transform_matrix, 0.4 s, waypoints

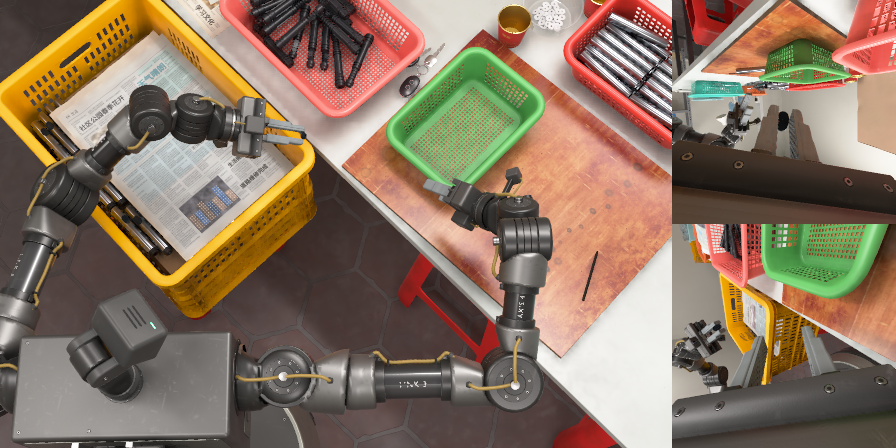R 436 -543 169, 53 61 -59, -17 -61 -78, 42. L 555 -273 188, -1 -92 -39, 96 -12 26, 14. Camera -242 -405 1867, 34 3 -94, -1 -100 -4
right matrix: 0.830 -0.169 0.532 0.436 -0.513 -0.607 0.607 -0.543 0.220 -0.777 -0.590 0.169; gripper: 0.042
left matrix: 0.287 0.958 -0.010 0.555 0.371 -0.121 -0.921 -0.273 -0.883 0.260 -0.390 0.188; gripper: 0.014

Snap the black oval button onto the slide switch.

right matrix: 0.858 -0.143 0.493 0.414 -0.426 -0.736 0.527 -0.584 0.287 -0.662 -0.693 0.156
left matrix: 0.456 0.890 -0.022 0.554 0.356 -0.205 -0.912 -0.268 -0.815 0.408 -0.411 0.194; gripper: 0.011
